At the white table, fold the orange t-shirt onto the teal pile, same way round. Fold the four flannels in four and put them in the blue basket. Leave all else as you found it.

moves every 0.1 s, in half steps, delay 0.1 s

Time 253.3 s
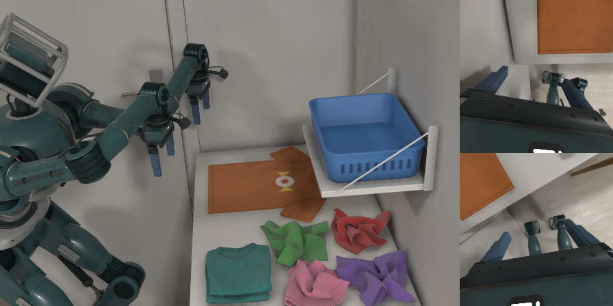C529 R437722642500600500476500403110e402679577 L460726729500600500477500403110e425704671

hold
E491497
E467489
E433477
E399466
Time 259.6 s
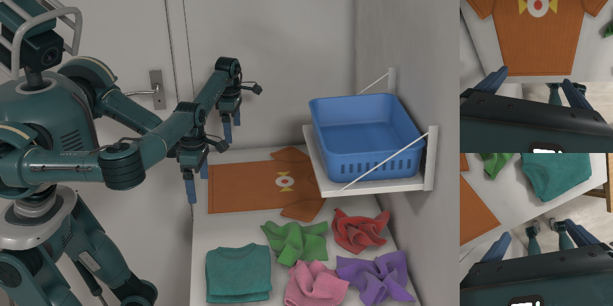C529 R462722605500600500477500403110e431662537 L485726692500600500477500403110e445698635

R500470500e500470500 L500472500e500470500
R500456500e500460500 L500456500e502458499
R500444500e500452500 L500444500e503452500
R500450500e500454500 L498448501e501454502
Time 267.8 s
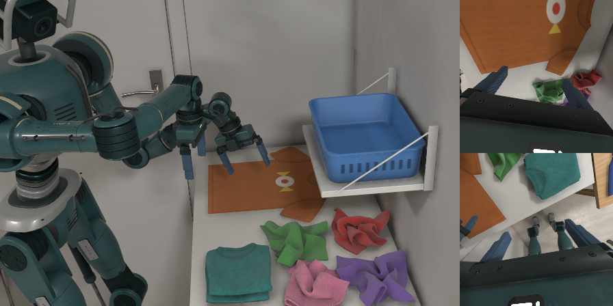C529 R462705605500600500476500403110e431645537 L497740660533594492590466473110e413725672

R500516490500524500460
R500520487500530500460
R499524486500534500460
R499524486500534500460
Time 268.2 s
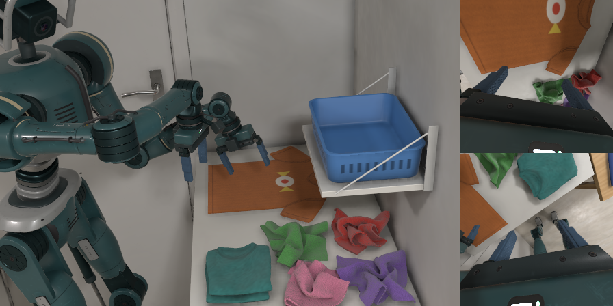C529 R462708603500600500459500409077e430646535 L497740660533594492590466473110e413725672

R499522486500536500463
R500522484500534500500
R499522483500534500500
R499522486500534500500
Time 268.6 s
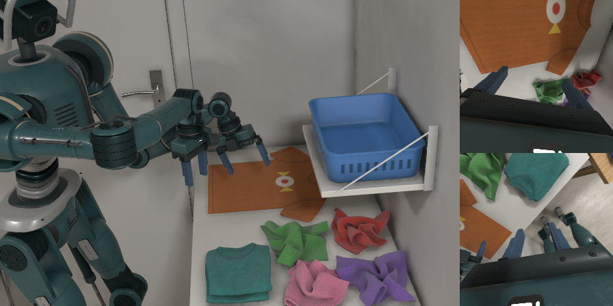C529 R462714599500600500435500424036e429649533 L497740660533594492590466473110e413725672

R499522486500534500500
R499522486500536500500
R500522484502536499500
R499522486502534499500
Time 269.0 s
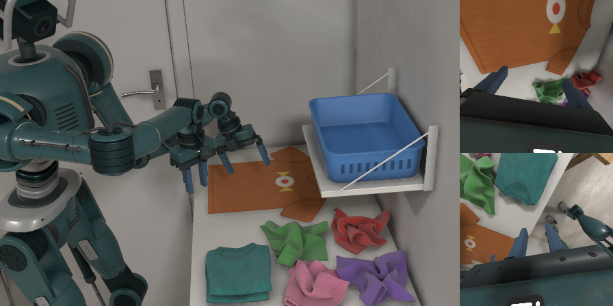C529 R462718597500600500419500441035e428651530 L497740660533594492590466473110e413725672

R499524486500534500500
R499524486500534500500
R500522484500534500500
R500522484500534500500
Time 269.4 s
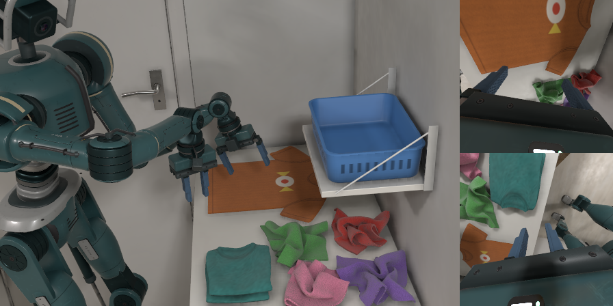C529 R462723594500600500407500462035e427653528 L497740660533594492590466473110e413725672

R499522486500534500500
R499522486500536500500
R499522486500536500500
R500522484500534500500
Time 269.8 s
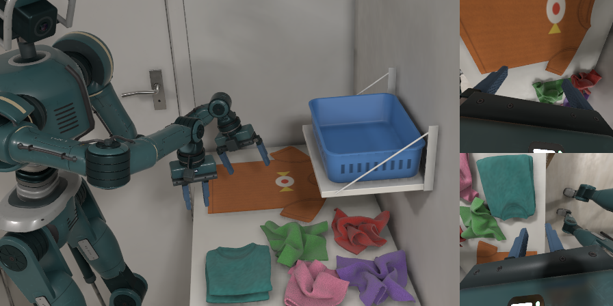C529 R461728590500600500400500490035e426656526 L497740660534594492590466473110e413725672

R500524484500534500500e494504489
R499522486500534500500 Le501500502
R498516488500528500500
R500510490500520500500
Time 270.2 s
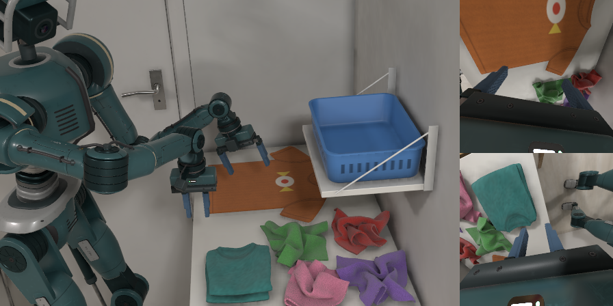C529 R461732588500600500401500512035e425656525 L497740660534594492590466473110e413725672

R499510496
hold
R500500500
hold
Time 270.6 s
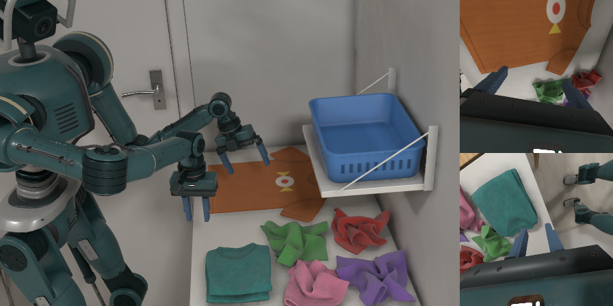C529 R461733587500600500402500518035e425657525 L497740660533594492590466473110e413725672

E502502
E519517
E547543
E576570
E590583
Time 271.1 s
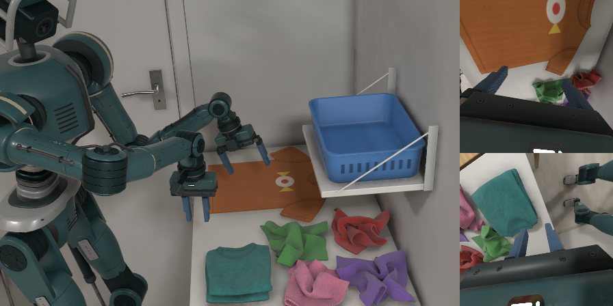C529 R461733586500600500402500518035e425657524 L497740660534594492590466473110e413725672

E581575
E553549
hold
hold
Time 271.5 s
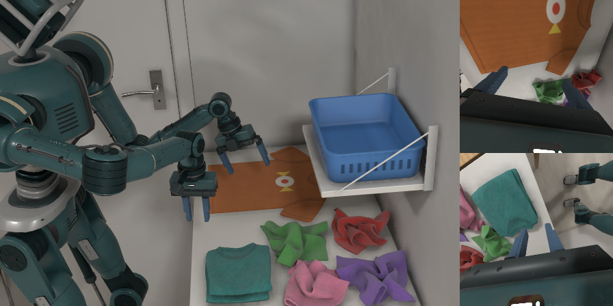C529 R461733586500600500402500518035e425657524 L497740660534594492590466473110e413725672

hold
hold
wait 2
B501501501
B507504507
